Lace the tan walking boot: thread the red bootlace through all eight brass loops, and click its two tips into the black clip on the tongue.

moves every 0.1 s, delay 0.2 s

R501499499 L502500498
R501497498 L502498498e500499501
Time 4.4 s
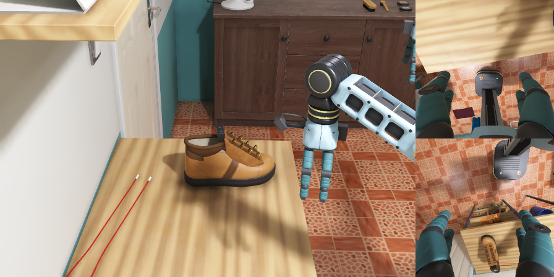C531 R630624542500600500475500403111t519434631i519566631m481566631r481434631e699602538 L549645457500600500525500597112t519566631i519434631m481434631r481566631e605623416

R501492498e499492500 L502492498e500493501
R501484498e499484500 L501484498e500485501
R501475499e498477500 L501475498e500483506
R501468499e497472499 L501469499e500483511
R501467499e497471498 L502467499e501481510
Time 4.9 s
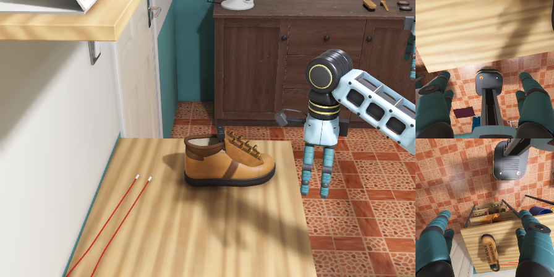C531 R630620542500600500475500403111t519434631i519566631m481566631r481434631e699600538 L549642457500600500525500597112t519566631i519434631m481434631r481566631e606620416

R501468498e497471498 L501469499e501477505
R501471498e498472499 L501471498e500474501
R501472498e499472500 L501473498e500473500
R501472499e499472500 L501473498e500473499
R501471499e498472500 L501472499e500473500
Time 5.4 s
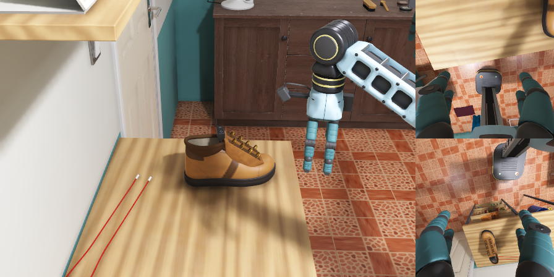C531 R630608542500600500475500403111t519434631i519566631m481566631r481434631e698587537 L549629457499600500525500597112t519566631i519434631m481434631r481566631e606610419

R501473499e499473500 L501473499e499472498
R501479498e501475502 L501478498e498466488
R501487498 L501487498e498475489
R501494498 Le499487493
L502499498
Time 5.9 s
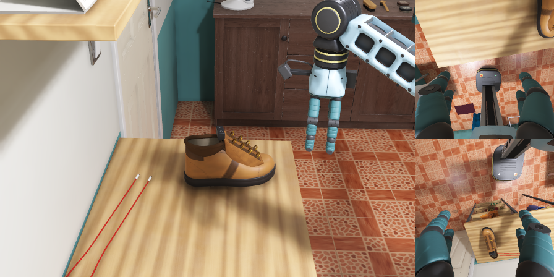C531 R630596542500600500475500403111t519434631i519566631m481566631r481434631e699575537 L549617457500600500525500597112t519566631i519434631m481434631r481566631e606597418

hold
hold
hold
hold
R501499499
R502500502500497501500
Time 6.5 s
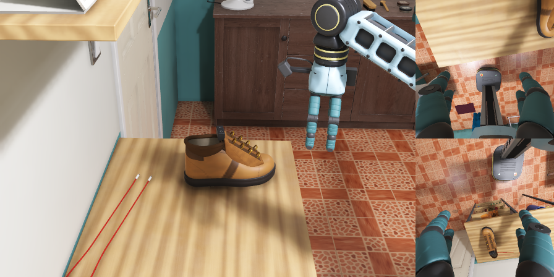C531 R630595542500600500475500403111t519434631i519566631m481566631r481434631e699573538 L549617457500600500525500597112t519566631i519434631m481434631r481566631e605593415

R503501508501494501500
R506503515501490502500e505505504
R508505522501485502500e508507505
R510508528501481503500e511509507
R512511533502476503500e512512510
R514514537503472503500e514515512
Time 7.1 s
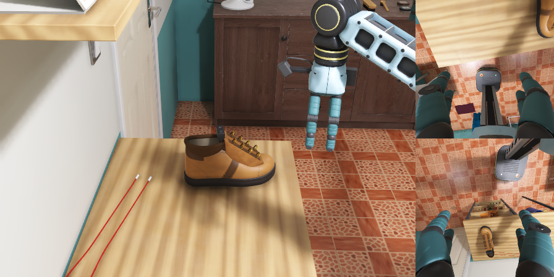C531 R632596547498600500486500401111t519434631i519566631m481566631r481434631e701575539 L549617457500600500525500597112t519566631i519434631m481434631r481566631e605594416

R516518541504467503500e515518514
R517523544505463502500e515520515
R517528545506458501500e515523516
R517533545506454500500e514525517
R516538544506451500500e512528517
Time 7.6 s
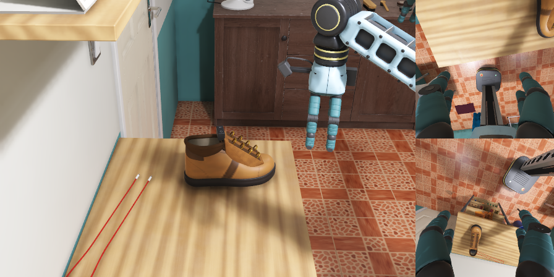C531 R638603564493600501530503405111t519434631i519566631m481566631r481434631e708582545 L549617457500600500525500597112t519566631i519434631m481434631r481566631e605594416

R514543541506448499500e511530517 Le500500500
R511547538507444498500e508531517
R508549533508441496500
R504550529508439496500
R500551524508438495500
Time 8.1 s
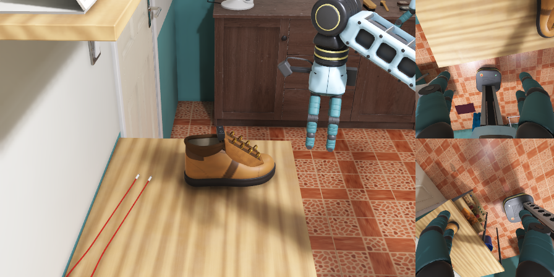C531 R644620584491600502587509452111t519434631i519566631m481566631r481434631e714595553 L549617457500600500525500597112t519566631i519434631m481434631r481566631e605594416

R496550519507437494500e495532515
R492549514507437494500e492532515 Le500501500
R489546510507438494500e490531514
R486542507507440494500e489526512
R484537504507443493500e487523510
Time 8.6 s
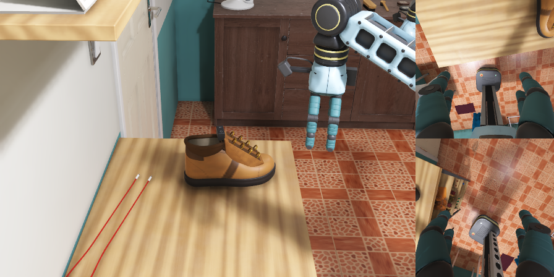C531 R644641594494600505594504534111t519434631i519566631m481566631r481434631e713609560 L549616457500600500525500597112t519566631i519434631m481434631r481566631e605595416

R483532501506447493500e486521509
R483528499506451494500e487519508 Le500501501
R484523498505456495500e488516506
R486519497505462495500e489512505
R488514497504469495500e490510504
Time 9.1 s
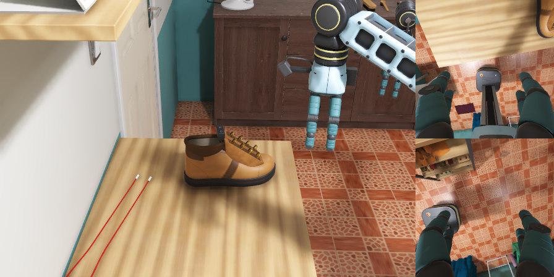C531 R638658597498599510533491594111t519434631i519566631m481566631r481434631e708619564 L549616457500600500525500597112t519566631i519434631m481434631r481566631e605595417

R490510497503476496500e491509504
R493506497502483498500
R496504498502490499500
R499501498
hold
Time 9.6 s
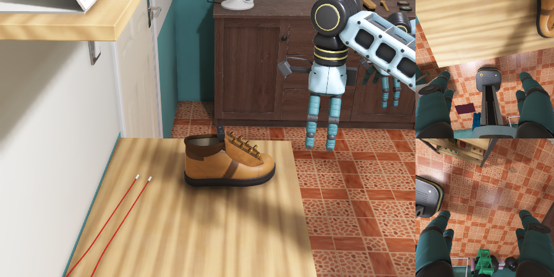C531 R631666597499599516479485597111t519434631i519566631m481566631r481434631e704624566 L549617457500600500525500597112t519566631i519434631m481434631r481566631e605594416

hold
hold
hold
R502498498
hold
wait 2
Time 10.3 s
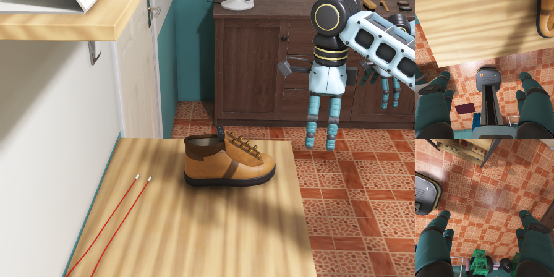C531 R631667597499599517475484595111t519434631i519566631m481566631r481434631e704624566 L549617457500600500525500597112t519566631i519434631m481434631r481566631e605594416

hold
B501497504
R501499498 B502492511
B504485521
B506478530
B509470539
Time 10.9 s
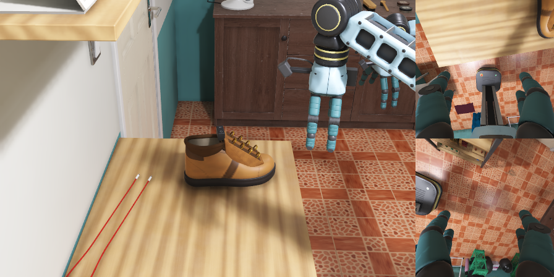C531 R630666597498599517475483595111t519434631i519566631m481566631r481434631e703624567 L549616456500600500525500597112t519566631i519434631m481434631r481566631e606594416

B511464548
B513459556
B515455563
B516450568
B517446574
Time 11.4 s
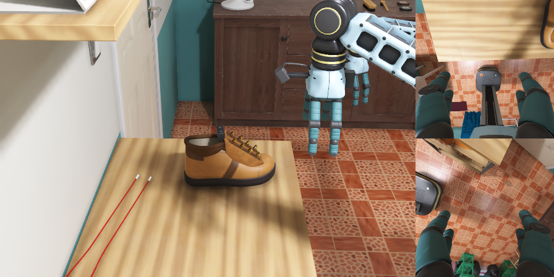C531 R604667603496599516460484590111t519434631i519566631m481566631r481434631e682624585 L547617452500600500509500600112t519566631i519434631m481434631r481566631e609594421

B519443578
B520441581
B521440582
B521440583
B521440583
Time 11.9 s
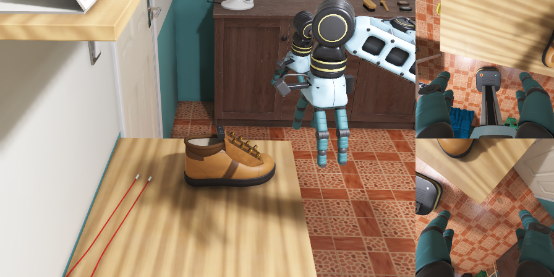C531 R559667604492599514437484576111t519434631i519566631m481566631r481434631e638624607 L545616443500600500482500598112t519566631i519434631m481434631r481566631e612594430

B520441582
B519443579
B518445575
B517449569
B515453564
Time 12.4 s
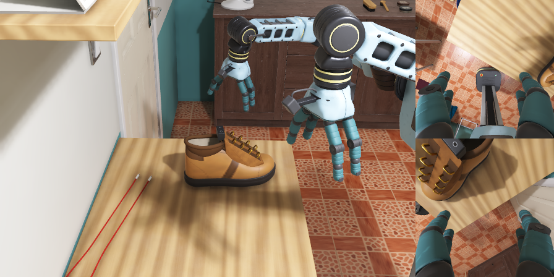C531 R510667591488599511417484554111t519434631i519566631m481566631r481434631e586624618 L544617433500600500453500588112t519566631i519434631m481434631r481566631e614594440

B513458557
B511464550
B509470541
B507476532
B505483523
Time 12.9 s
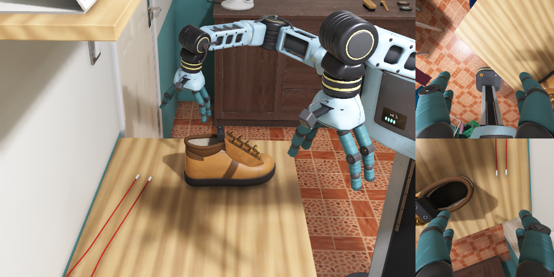C531 R480667574486599508408484535111t519434631i519566631m481566631r481434631e545624615 L546617426500600500436500577112t519566631i519434631m481434631r481566631e612594448

B503491513
hold
hold
hold
hold
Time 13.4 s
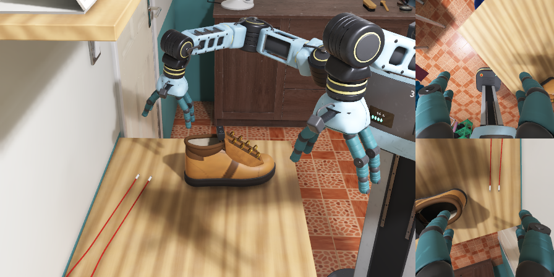C531 R468667564485599507405484527111t519434631i519566631m481566631r481434631e532623612 L547616423500600500429500571112t519566631i519434631m481434631r481566631e612594450

hold
hold
hold
hold
hold
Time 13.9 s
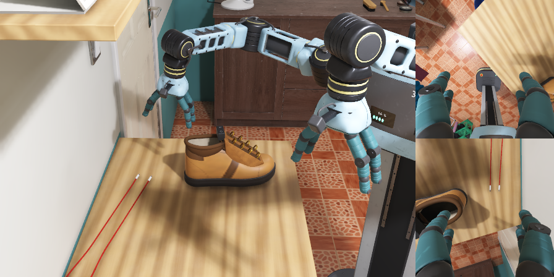C531 R468667564485599507405484527111t519434631i519566631m481566631r481434631e532624612 L547617423500600500429500571112t519566631i519434631m481434631r481566631e611594451

hold
hold
hold
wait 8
R501500500t500509500i500491500m500491500r500509500 L504502500500498501500t500490500i500510500m500510500r500490500
R499501500500500499500t500512500i500488500m500488500r500512500 L505504500501496502500t500488500i500512500m500512500r500488500
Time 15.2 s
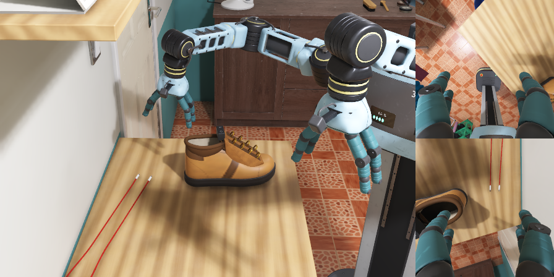C531 R469667564485599507405484527111t519434631i519566631m481566631r481434631e533623612 L547616423500600500429500571112t519566631i519434631m481434631r481566631e611594451

R497502499t500511500i500489500m500489500r500511500 L508507500502492504500t500489500i500511500m500511500r500489500
R495504499500500498500t500511499i500489499m500490499r500510499 L510510499503488506500t500489500i500511500m500511500r500489500
R492505498500500497500t500511499i500489500m500489500r500511500 L513514499504484508500t500489500i500511500m500511500r500489500
R491506499501500496500t500511494i500489496m500489496r500511496 L514517499505481509500t500489500i500511500m500511500r500489500
R490507499501500496500t500514486i500488488m500488489r500512489 L515518500506480509500t500489500i500511500m500511500r500489500e540492475
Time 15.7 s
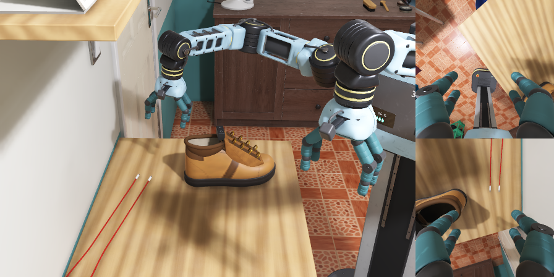C531 R467668564487599507405486527085t519450631i519551631m481552631r481448631e531624611 L549620422496600502422496563085t519550631i519449631m481449631r481552631e620588445

R490508499501500497500t500516483i500485484m500485484r500515484 L514518500506479509500t500489500i500511500m500511500r500489500e538496477
R489508498500500497500t500513486i500485484m500485484r500515484 L514517500506480509500t500489500i500511500m500511500r500489500
R490507498500500497500t500509491i500488488m500488488r500512488 L514518500506480509500t500490500i500511500m500511500r500489500
R490507499500500496500t500508495i500491492m500491492r500509492 L514518499506480509500t500495500i500505500m500505500r500495500e534504482
R490507499501500496500t500509497i500492495m500492495r500508495 L514518499506479509500t500497500i500505500m500505500r500495500e532506484
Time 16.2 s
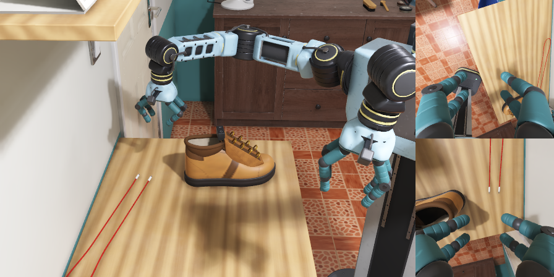C531 R462671563494600507404492527042t519472613i519530615m481531616r481469616e526628606 L554628422481598506409480535052t519533631i519464632m481464632r481536632e638583434

R489507499501500497500t500509499i500491498m500492497r500508497 L514518499506480509500t500497499i500504499m500504499r500496499e531508485
R490508498501500497500t500505500i500492499m500492499r500508499 L514518499507480508500t500492498i500511498m500511498r500489498e530511485
R491508498t500503500 L514518499509481508500t500499500i500502500m500502500r500498500e528513485
R493510499501500498500t500501499i500498499m500498499r500502499 L514518499511481508500t500502500e527513486
R496512499t500504498i500496497m500496497r500504497 L514518499511482508500t500504501e526517486
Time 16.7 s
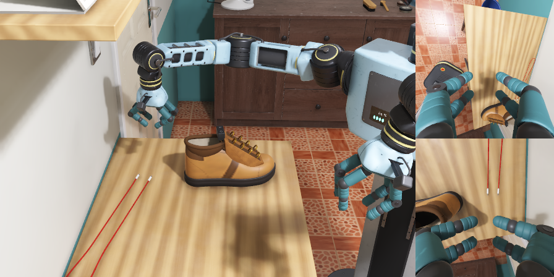C531 R457675563500600508404498527018t519483609i519518609m481519609r481481609e522632599 L559636422466594507406465503034t519525630i519474631m481474631r481526631e654585427

R498515500500500499500t500501500i500499500m500499500r500501500 L514519499512482507500e526519487
R499517500t500499501 L514519499512482507500i500499500m500499500e526521488
R499517500t500498501 L513518499512482508500e526523488
R500517500 L513518499512482508500e526524489
R501518500 L513518499512482508500e526526490
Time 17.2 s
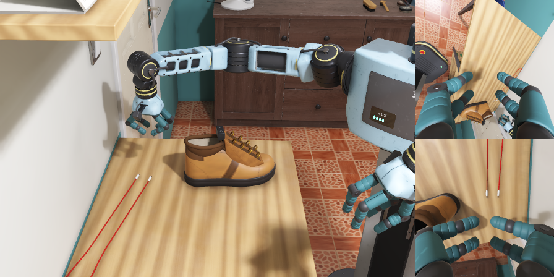C531 R455681563503600508404500527014t519485609i519516608m481516609r481484609e520635596 L564643421454588511413458473040t519528631i519472631m481472631r481528631e666592421

R501518500 L514519499512482508500e526523494
R501518500 L514519499512483508500e525525495
R501518500 L514519499513484507500e524527496
R500518500 L513518499515484507500e523527497
R500518500 L513519499516485507500e521530498
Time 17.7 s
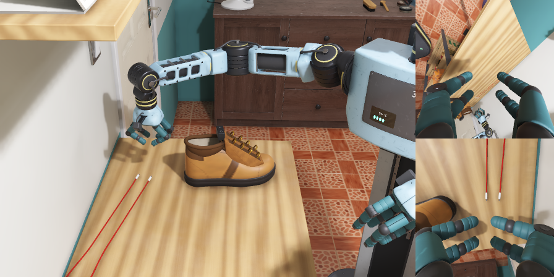C531 R454690563502600508404500527016t519484609i519516609m481516609r481484609e520636595 L569652420439578511432456441040t519528631i519472631m481472631r481528631e678603417

R500517499 L513519499517486507500
R501518500 L513519498517487507500
R501518500 L513518499517487507500
R500518501 L513519499517487507500e522524506
R500518500 L514519500517486507500e519525507
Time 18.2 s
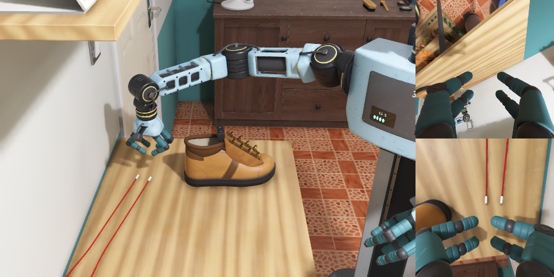C531 R454699562503600508404500527016t519484609i519516609m481516609r481484609e520638594 L574661420429568515452468418040t519528631i519472631m481472631r481528631e689615417

R500518500 L513519499517486507500
R500517500 L513519499517487507500
R500516500 L512518499516488506500
R501514500 L511515499514489506500
R501510500 L508511500511492504500
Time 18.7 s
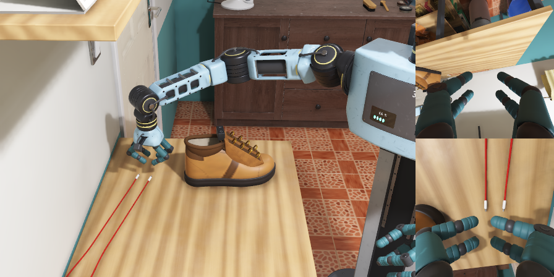C531 R453706562503600508404500527016t519484609i519516609m481516609r481484609e519641593 L579668419420558516471486405040t519528631i519472631m481472631r481528631e698625420

R501507500 L506507501507495503500
hold
L502501500
hold
hold
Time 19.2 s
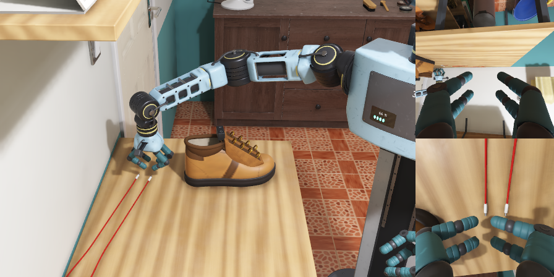C531 R453711562502600508404500527016t519484609i519516609m481516609r481484609e519642592 L581673419415550515483500401040t519528631i519472631m481472631r481528631e703629423

hold
hold
hold
L502499501
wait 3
R500505501
R500512502
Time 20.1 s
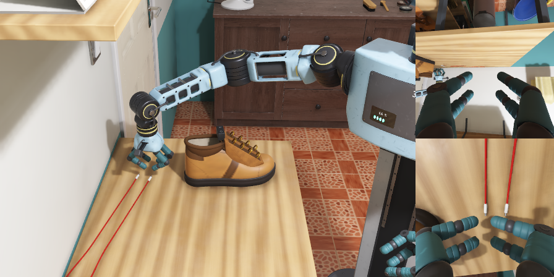C531 R453711562502600508404500527016t519484609i519516609m481516609r481484609e519642592 L582673419415550515483500401040t519528631i519472631m481472631r481528631e703629423

R500519502
R500521503
R501519502
R501514501
R501508500
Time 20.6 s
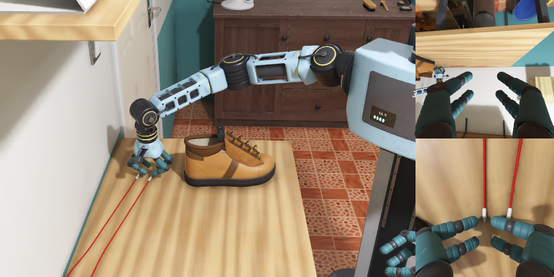C531 R453717563503600508404500527016t519484609i519516609m481516609r481484609e519644590 L582673419415550515483500401040t519528631i519472631m481472631r481528631e703629423

R501504500
R501502500
hold
R501501500501500500500
hold
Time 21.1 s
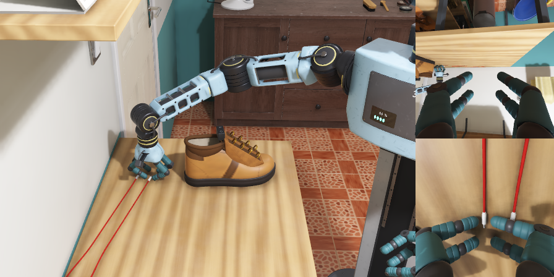C531 R453721563502600508404500527015t519484609i519516609m481516609r481484609e519646589 L582673419415550515483500401040t519528631i519472631m481472631r481528631e703629423

hold
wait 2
Rt500504501i500496501m500495500r500505500
hold
Rt500504501i500496501m500495500r500505500
Rt500505500i500495500m500495500r500505500
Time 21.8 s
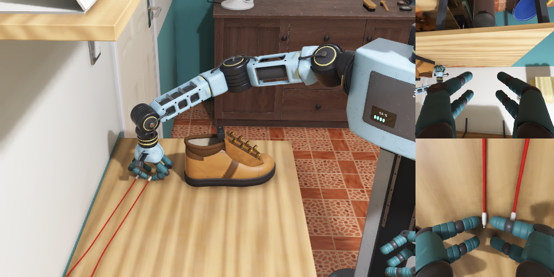C531 R453721563502600509404500527012t519486609i519514609m481514609r481486609e519646589 L582673419415550515483500401040t519528631i519472631m481472631r481528631e703629423

R501500501t500505500i500495500m500495500r500505500
Rt500505500i500495500m500495500r500505500
R501500501i500498501m500495500r500505500
Rt500500499i500499499m500499498r500501498
Rt500501498i500497497m500498497r500502497
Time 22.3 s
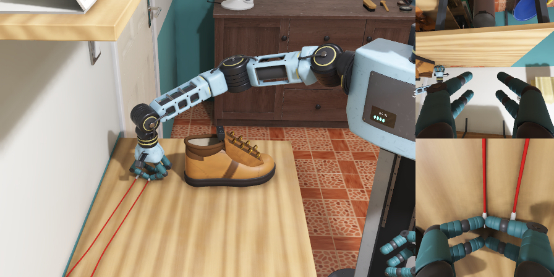C531 R453721563502600509404500527000t519492609i519508609m481508609r481492609e519646589 L582673419415550515483500401040t519528631i519472631m481472631r481528631e703629423

hold
Rt500503499i500496498m500496498r500504498
hold
hold
hold
R501499500
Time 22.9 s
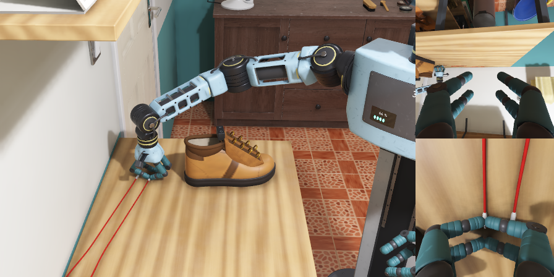C531 R453721563502600509404500527000t519493608i519508608m481506608r481494608e519646589 L582673419415550515483500401040t519528631i519472631m481472631r481528631e703629423

R501497500
R501494500
R501490499
R503484495i500495497m500496497r500504497
R504479490500501500500
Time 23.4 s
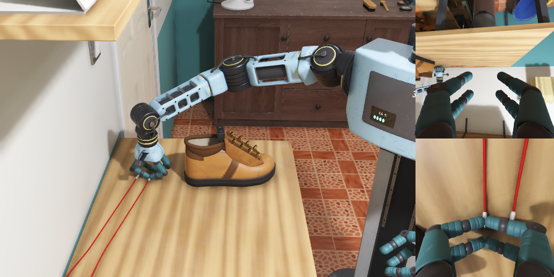C531 R453720563502600509404500527000t519494608i519507608m481506608r481494608e519646590 L582673419415550515483500401040t519528631i519472631m481472631r481528631e703629423

R506475485t500503498i500494497m500495497r500505497
R507472481t500504497i500494496m500494496r500506496
R509471477500502500500
R512471474500503500500t500505496i500493494m500493495r500507495
R515473469500504500500
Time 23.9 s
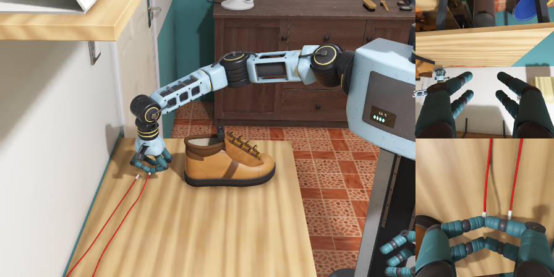C531 R455710557502600509404500528000t519493609i519507609m481506608r481494608e519643591 L582673419415550515483500401040t519528631i519472631m481472631r481528631e703629423

R517474466500505499500
R519476462500507499500
R520477461500508499500
R523480461500509500500
R527483463499509500500
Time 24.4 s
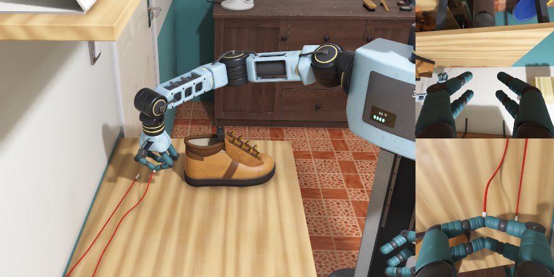C531 R461698542503600509406499535000t519494608i519507609m481506608r481494608e517641588 L582673419415550515483500401040t519528631i519472631m481472631r481528631e703629423

R534490465499511500500i500492494m500493495r500507495
R540497468499513499500
R547504472500516499500
R551509474500517499500
R554512475500518499500
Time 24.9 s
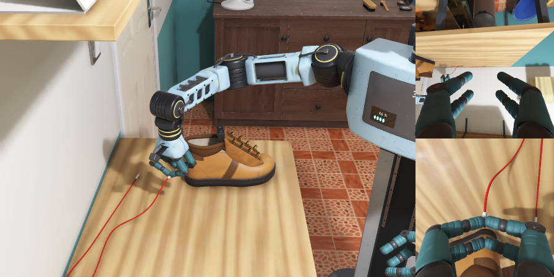C531 R474693526504600508414499550000t519494608i519507609m481506608r481495608e516642585 L582673419415550515483500401040t519528631i519472631m481472631r481528631e703629423

R555513475500518499500
R554514476500517499500
R553516476500515499500
R551518477499514499500
R550521478499512499500
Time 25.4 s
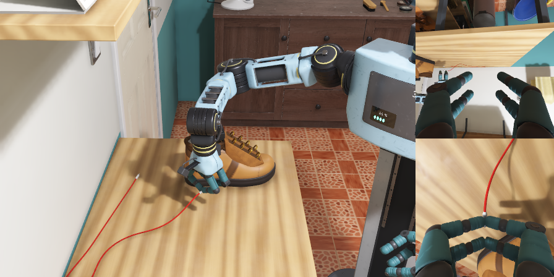C531 R495698515505600507428499570000t519494608i519507609m481506608r481495608e517646584 L582673419415550515483500401040t519528631i519472631m481472631r481528631e703629423

R548522479499511499500
R547522480500510499500
R545521482500510499500
R543520485500509500500
R538519491499507500500
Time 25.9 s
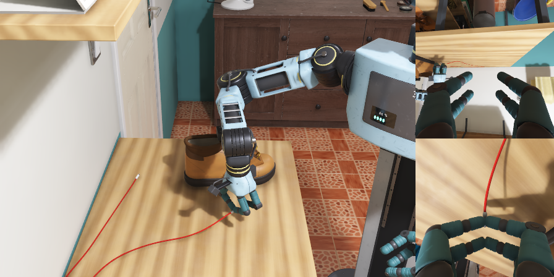C531 R518708504507600506444499583000t519494608i519507609m481506608r481495608e517653578 L582673419415550515483500401040t519528631i519472631m481472631r481528631e703629423

R533517498499504500500
R528516505
R524514510
R520512511
R517510511t500505497i500491493
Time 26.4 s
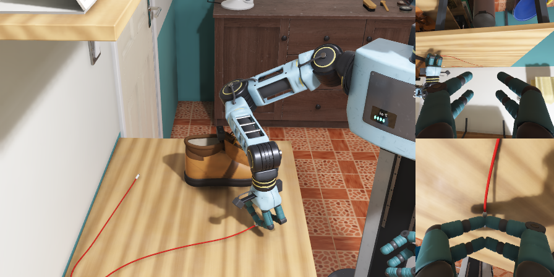C531 R534716501507600505451500587000t519494608i519507609m481506608r481495608e519659574 L582673419415550515483500401040t519528631i519472631m481472631r481528631e703629423

R513507508
R509505506
hold
R502501502
hold
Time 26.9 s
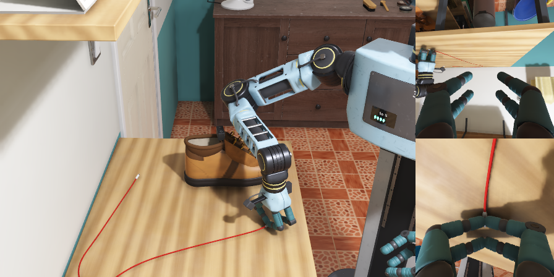C531 R540720505507600504451500587000t519494609i519507609m481506608r481495608e521661577 L582673419415550515483500401040t519528631i519472631m481472631r481528631e703629423

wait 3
R499501502
hold
hold
R500501501
hold
hold
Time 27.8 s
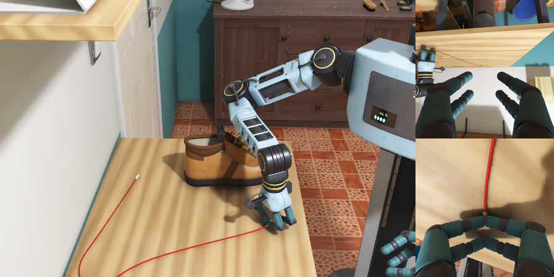C531 R540720505507600504451500587000t519494609i519507609m481506608r481495608e521661578 L582673419415550515483500401040t519528631i519472631m481472631r481528631e703629423

Rt500502499i500495497m500496498r500504498
Rt500499500i500499500m500501500r500501500
Rt500498500i500502500m500502500r500498500
Rt500496500i500505500m500504499r500496499
Rt500493500i500508500m500506499r500493499
Rt500493500i500507500m500506500r500494500
Rt500496501i500504501
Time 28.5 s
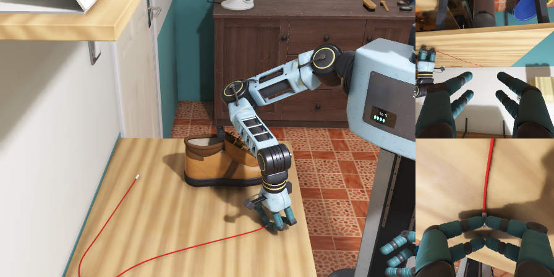C531 R540720505507600504451500587000t519492608i519508609m481508609r481492609e521661578 L582673419415550515483500401040t519528631i519472631m481472631r481528631e703629423

Rm500502501
R500498501t500498500i500502500m500503500r500497500
R500494501m500503501r500497501
R499488501t500499500
R498480501m500501500
R491475503500499500500
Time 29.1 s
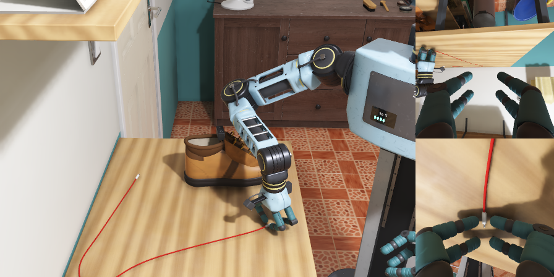C531 R540720505508600504451500587015t519484609i519516609m481515609r481485609e521661578 L582673419415550515483500401040t519528631i519472631m481472631r481528631e703629423

R482472505500496500500
R469473508500494500500
R456475511500491500500
R447478513500490500500
R443480515501488500500
